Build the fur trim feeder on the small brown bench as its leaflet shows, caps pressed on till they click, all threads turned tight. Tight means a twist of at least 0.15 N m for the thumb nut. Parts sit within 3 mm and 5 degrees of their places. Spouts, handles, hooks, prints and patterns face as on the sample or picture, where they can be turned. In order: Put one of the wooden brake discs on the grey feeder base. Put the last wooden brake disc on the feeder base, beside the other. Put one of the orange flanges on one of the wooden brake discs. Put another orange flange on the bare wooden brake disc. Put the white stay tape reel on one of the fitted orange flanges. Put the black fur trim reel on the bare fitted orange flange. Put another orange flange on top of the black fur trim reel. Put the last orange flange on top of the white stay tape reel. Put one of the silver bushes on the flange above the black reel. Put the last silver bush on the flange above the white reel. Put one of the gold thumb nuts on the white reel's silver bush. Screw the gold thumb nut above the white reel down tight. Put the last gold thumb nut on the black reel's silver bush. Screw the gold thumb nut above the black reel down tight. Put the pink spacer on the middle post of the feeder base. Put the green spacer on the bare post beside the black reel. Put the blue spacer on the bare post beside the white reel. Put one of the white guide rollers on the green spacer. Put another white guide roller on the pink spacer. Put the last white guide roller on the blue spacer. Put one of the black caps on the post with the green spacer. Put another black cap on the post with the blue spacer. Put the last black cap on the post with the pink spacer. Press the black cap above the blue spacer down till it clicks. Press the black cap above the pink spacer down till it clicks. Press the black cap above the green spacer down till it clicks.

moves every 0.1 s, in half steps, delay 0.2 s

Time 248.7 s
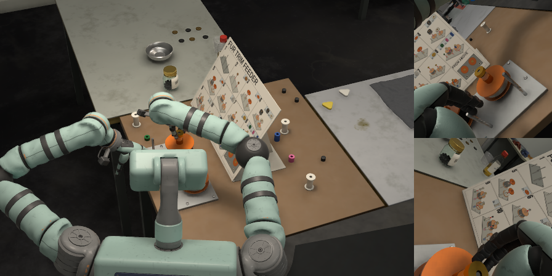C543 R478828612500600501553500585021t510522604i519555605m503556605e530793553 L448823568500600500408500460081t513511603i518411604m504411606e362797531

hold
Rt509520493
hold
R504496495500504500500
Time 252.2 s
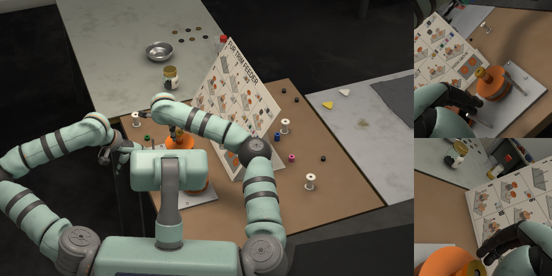C543 R478827611500600500538500593044t513511604i518568605m504568605e533794553 L448823568500600500408500460081t513511603i518411604m504411606e362797531

R503498496500438500500
R501496497500464500500
hold
hold
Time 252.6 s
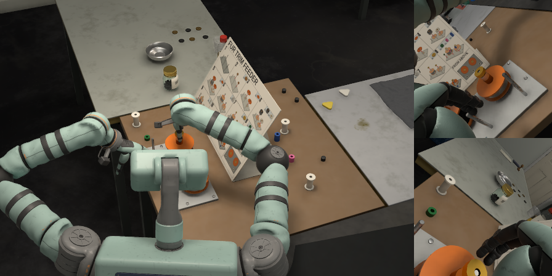C543 R479827611501600500485500599044t513511604i518568605m504568605e546803554 L448823568500600500408500460081t513511603i518411604m504411606e361797531

hold
R503498496t500503500i500497500m500497500
Rt500509500i500492500m500492500
Rt500512500i500488500m500488500
Rt500511500i500488500m500488500
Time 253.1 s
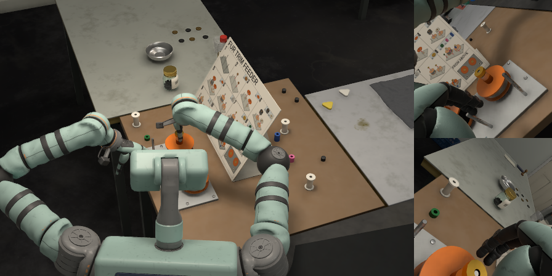C543 R478827611501600500485500599044t513511604i518567605m504567605e546803554 L448823568500600500408500460081t513511603i518411604m504411606e361797531

Rt500510500i500495500m500495500
Rt500501500i500497499m500499499
Rt500509497i500492497m500497498
Rt501517494i499486495m500493497
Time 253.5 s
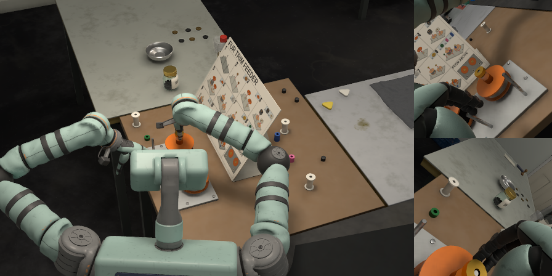C543 R479827611501600500485500599023t513521605i518558606m504556606e546803554 L448823568500600500408500460081t513511603i518411604m504411606e361797531

Rt502520493i499485495m500492497
Rt502520493i499484495m500492497
R501496497501502502500
R501496497501516502500
R503496496500530500500
R504496498500536500500
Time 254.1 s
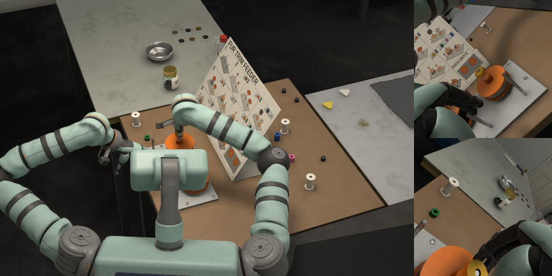C543 R478828611500600500485500599021t513523604i518556605m503555605e546803554 L448823568500600500408500460081t513511603i518411604m504411606e361797531

R504496498500536500500
R504496498500522500500
hold
R505496497500502500500t507521494i499486496m501492498
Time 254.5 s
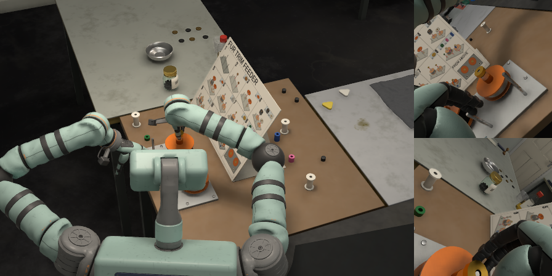C543 R478828611500600500510500600021t510523604i518556605m503556605e542799554 L447823568500600500408500460081t513511603i518411604m504411606e361797531

hold
R504496495500502500500t508521493
R503496496500514500500
R504498498500526500500
R504496498500532500500
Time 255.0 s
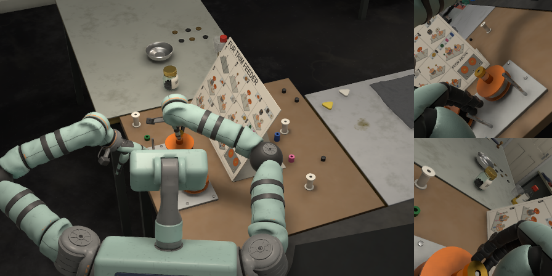C543 R478827611500600500513500599021t510523604i519556605m504556605e541799554 L448823568500600500408500460081t513511603i518411604m504411606e362797531

R503496496500532500500t509521493
R503496496500520500500
hold
Rt511522492i498485494m500494497
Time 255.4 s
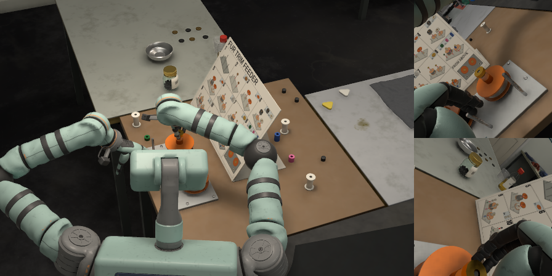C543 R479827611500600500534500594020t509522604i519555605m504555605e536796553 L448823568500600500408500460081t513511603i518411604m504411606e362797531

hold
R501496497500504500500
R499496498500516500500
R499496498500530500500
R499496498500538500500t512522492i498485495m500495498
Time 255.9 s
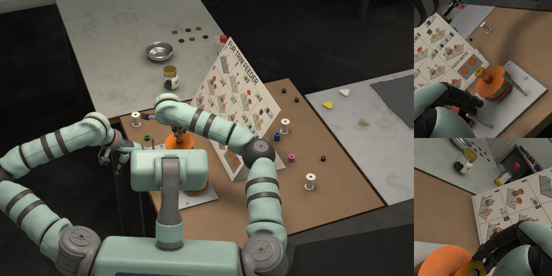C543 R479827611500600500537500593020t510522604i519556605m503554605e535795553 L448823568500600500408500460081t513511603i518411604m504411606e362797531

R499496498500538500500
R499496498502524499500t515522492
hold
Rt501519493m501492497
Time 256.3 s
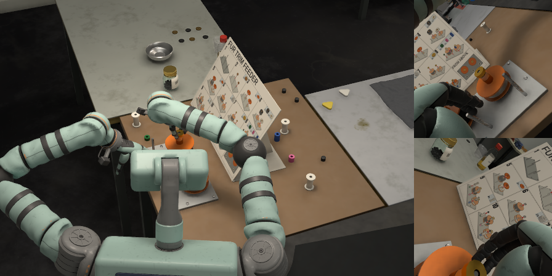C543 R478828612500600500560500580020t516522604i519555605m503555605e527792552 L447823568500600500408500460081t513511603i518411604m504411606e361797531

Rt494512496m501491497
Rt494507498i499490497m501494498
Rt498503499i500497499m500498499
Rt501500500i500501500m500501500
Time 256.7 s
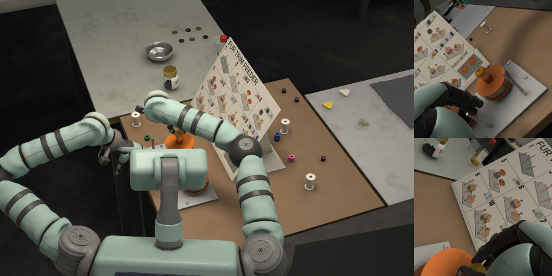C543 R478828612501600500562499579011t525530602i518553605m503554605e526792552 L448823569500600500408500460081t513511603i518411604m504411606e362797531

Rt500499500i500501500m500502500
R503496494t499499500i500501500m500502500
Rt499498500i500501500m500502500
Rt497493501i499505500m500505500
Rt492484502i499511499m500510500
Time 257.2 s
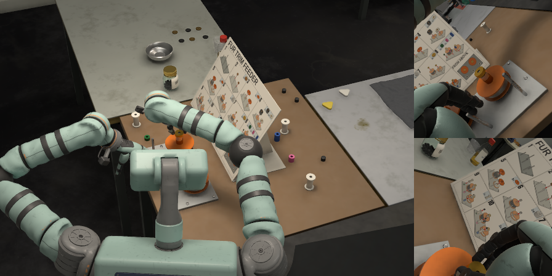C543 R478827612501600501562499579016t527528602i519556605m503557605e527792552 L448823568500600500408500460081t513511603i518411604m504411606e362797531

Rt487481502i499511500
Rt489487501i500507500
Rt493496501i500502501
hold
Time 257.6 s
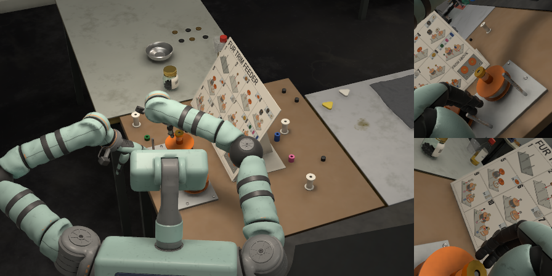C543 R478827611501600500562499579038t520515604i518566605m503565605e527792552 L448823568500600500408500460081t513511603i518411604m504411606e362797531

Ri500499500
hold
hold
R503476496t500503500i500498500 L501478497
R503452496t500508499i500495500m501498500 L499460498500498500500
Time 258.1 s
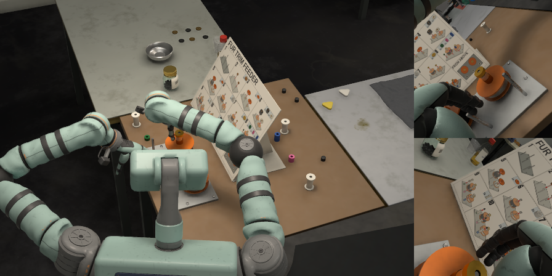C543 R478827612501600500562499579044t513511605i518567605m503567605e527792552 L448823568500600500408500460081t513511603i518411604m504411606e362797531

R504426495500496500500t500503500i500498500m501499500 L482448500500494500500
R510406497501492502500t500499500i500501500 L462444504500490500500
R526400498500488500500 L447438516500482500500
R546400501502486499500 L441434529501474502500
